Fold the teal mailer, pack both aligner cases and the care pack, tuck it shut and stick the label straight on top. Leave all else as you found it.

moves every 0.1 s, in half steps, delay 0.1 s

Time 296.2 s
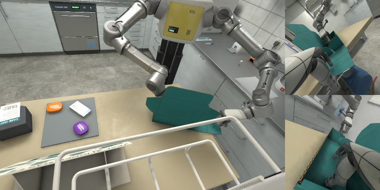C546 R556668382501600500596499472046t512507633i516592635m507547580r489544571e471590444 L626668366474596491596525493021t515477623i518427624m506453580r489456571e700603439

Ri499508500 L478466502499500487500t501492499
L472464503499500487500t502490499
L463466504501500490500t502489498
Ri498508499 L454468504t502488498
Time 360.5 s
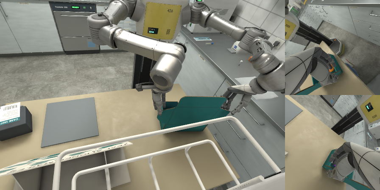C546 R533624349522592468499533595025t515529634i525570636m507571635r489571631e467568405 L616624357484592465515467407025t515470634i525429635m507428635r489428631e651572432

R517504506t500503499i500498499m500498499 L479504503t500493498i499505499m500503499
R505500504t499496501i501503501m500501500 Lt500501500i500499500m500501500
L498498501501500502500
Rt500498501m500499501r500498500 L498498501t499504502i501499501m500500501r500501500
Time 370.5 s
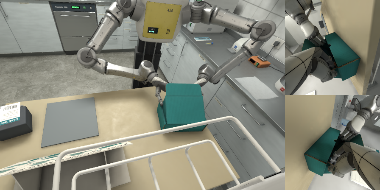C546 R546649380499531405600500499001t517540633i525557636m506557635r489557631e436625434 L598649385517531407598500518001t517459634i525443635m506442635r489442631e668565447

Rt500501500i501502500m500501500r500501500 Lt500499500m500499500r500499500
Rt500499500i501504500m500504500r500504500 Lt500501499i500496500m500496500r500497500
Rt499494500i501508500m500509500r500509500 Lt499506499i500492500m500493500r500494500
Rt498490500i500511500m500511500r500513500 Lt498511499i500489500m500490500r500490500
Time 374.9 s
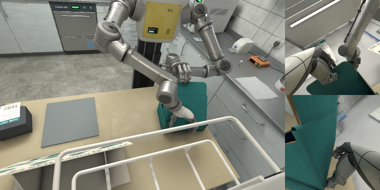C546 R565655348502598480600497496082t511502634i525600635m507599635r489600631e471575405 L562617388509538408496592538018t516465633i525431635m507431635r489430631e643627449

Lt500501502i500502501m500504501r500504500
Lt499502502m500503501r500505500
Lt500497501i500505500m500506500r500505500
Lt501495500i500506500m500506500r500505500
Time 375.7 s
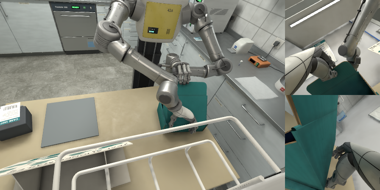C546 R565655348502598480600497496082t511502634i525600635m507599635r489600631e471575405 L562616388509538408496592538002t517459635i525440636m507441636r489439632e643627449

Lt502484494i499508496m499504497r500503499
Lt504469485i497515492m499508495r500505498
Lt505460478i496519489m499511494r500506497
L499498503t505463479
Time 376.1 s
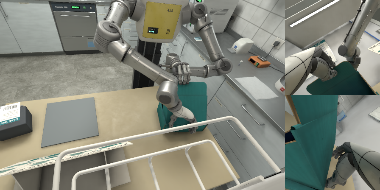C546 R565655348502598480600497496082t511502634i525600635m507599635r489600631e471575405 L562617388509538408496592538000t517457634i525443635m506442635r489440631e643627449

Lt504464480i496520490m500512494r500507497
Lt504465481r500506498
L499498503498500501500t504465481m499512494
Lt504465481
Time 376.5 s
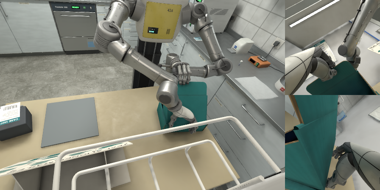C546 R565655348502598480600497496082t511502634i525600635m507599635r489600631e471575405 L562617388509538408497592538000t518456633i524442635m508442635r488440631e643627449

L499500503497500499500t504465481r501507497
R499498505 L498508501490500499500t504465481
R500498507 L498518497481500500500t504465481
L500526496479500501500t504465481
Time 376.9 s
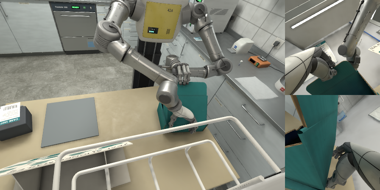C546 R565654348502598480600497496082t511502634i525600635m507599635r489600631e471575405 L562617388510534406497594533000t518455633i524442635m506442635r489440631e644627449

L500532493484500500500t503466482
R500500504500500500500 L500536488t503466482
L501538486t504466481r500506498e497506502
Rt500500499 L501540486t504467481e496504500
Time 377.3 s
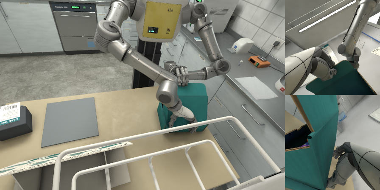C546 R565654348503598479600497497081t511502634i524600635m507599635r489600631e471576405 L562621388509524403497597524000t518453632i524441635m506440636r489439632e643629451

L499534487504498500500t504467481
L499520491t504465481
Ri502500500 L500510496504500500500t505464479m500513494
Lt505463479i497520490
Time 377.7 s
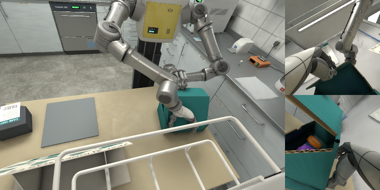C546 R565654348503598479600497497081t511502633i524600635m507599635r489600631e471576405 L562626387510524403498597524000t518456633i524442635m506441635r489442631e642630451

Ri502501500 Lt505463479
L500510493t504471486i498516493m500510496r500502499
Rt500499500 L500522496505500501500t501490496i500505498m500503498r500501500
L497536499510500501500t500501500i501500500m499500500r500499500
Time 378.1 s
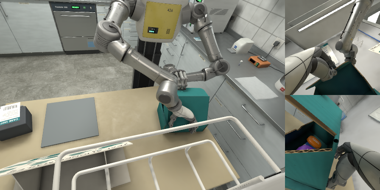C546 R565654348503598479600497497081t511503633i525600635m507599635r489600631e471576405 L562627388510524403498597524000t518456634i524442635m506440635r489442631e643630451

L497540499520500502500i499499500m499500500
L497536499527500502500m500501500
R499500505t500499501 L499532503533500504500t501495498m500502499r500499500e502506508
L499530503533502504500t501494498i500500499m500503499r500497500
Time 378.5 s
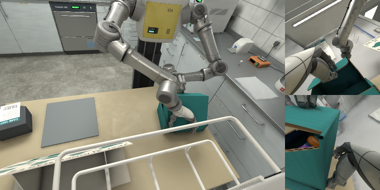C546 R565654348503598479600497497082t511502633i525600635m507599635r489600631e471575405 L562634388510536407496593536013t516465636i524438636m505434637r489441631e642633454

L498528501530502503500t501497497i500496499m500501498r500493500
R499498505 L499524498527500502500t500503498i501493500m501498498r500492500
R498488504t500502500i500498500m500499500 L499520498525500503500t499506500m501495499
R498478504t500507500i499495500m500498500 L500516496524500502500t499505501i501496501m501496500r500497500
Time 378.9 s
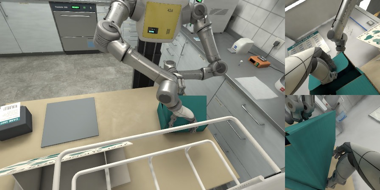C546 R565654349502598479600497497082t511502634i525600635m507599635r489600631e471575405 L562640389509554417495584554013t516463633i524434635m506433635r489434631e643635456

R498472508t500513500i499492500m500496500 L500514496520500502500m500499501e501494495
R498476515t500512500 L500512496515500502500t500501501i500497501
R497476525t500506500i500498501m500499500 L500508496510500501500
R496476533t499498499i500502500m500502500 L500508496507500500500
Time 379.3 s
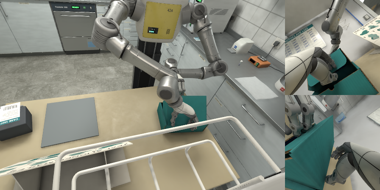C546 R565649350502598479600497497065t512513635i524593635m507596635r489600631e469572405 L562644388507565424493576565019t516467634i525432635m506431635r489432631e643634455

R495476538t498495500i501504500e485474502 L499508503
R496478540t498494500m500502500 L499512510i501498501
R497480542t499495500i501503500 L497514511
R496484544t499496499m500501500 L498514508
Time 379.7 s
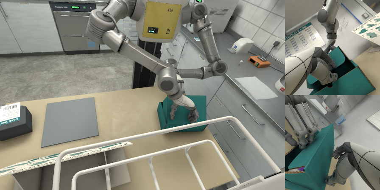C546 R564644357502598479600497497073t512508635i524597636m507598635r489600631e465566405 L562646389507567426493574566019t516467634i525432635m506432635r489432631e643635456

R495488545 L498512508
R494492544i501501500m500501500 L499510510
R495498545t500499500 L500508507
R495502545t500499500 L500504504t499505501
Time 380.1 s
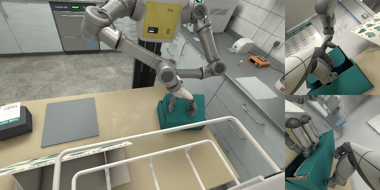C546 R563641365502598478600497497079t511504634i523599635m507599635r489600631e460564406 L562648391507567426493575566013t516463633i525432636m506434635r489432631e643636458

R496508544 Li500498500
R498514539 L499498503t498508502m501494502
R497518530 L499482522t498510502m501491503
R497520523 L501462541t498511502m501489503r499499501e503498498
